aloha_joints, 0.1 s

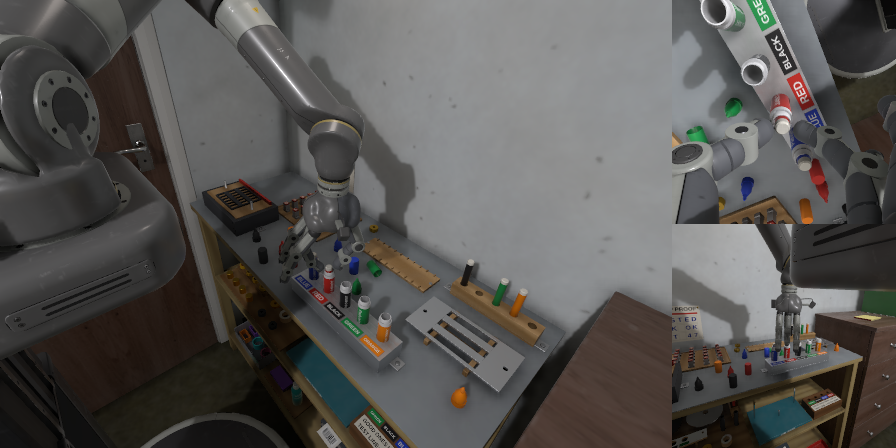R joints -48 63 -57 129 -80 -59 -23, 441 -20 121, -4 2 -100, -85 53 5, 18, tips 0 -22 174, 30 95 176, 0 19 178, -30 95 176. Torso joints 913. Base. Camera 80 -430 584, 57 61 -55, 74 -67 2
[-0.839, 1.092, -0.994, 2.260, -1.397, -1.025, -0.397, 0.12, 0.000, -0.022, 0.174, 0.030, 0.095, 0.176, 0.000, 0.019, 0.178, -0.030, 0.095, 0.176, 0.913, 0.000, 0.000, 0.000]

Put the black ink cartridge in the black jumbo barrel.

[-0.826, 1.061, -1.043, 2.229, -1.475, -1.060, -0.326, 0.13, 0.000, -0.022, 0.175, 0.030, 0.111, 0.167, 0.000, 0.022, 0.178, -0.030, 0.111, 0.168, 0.913, 0.000, 0.000, 0.000]
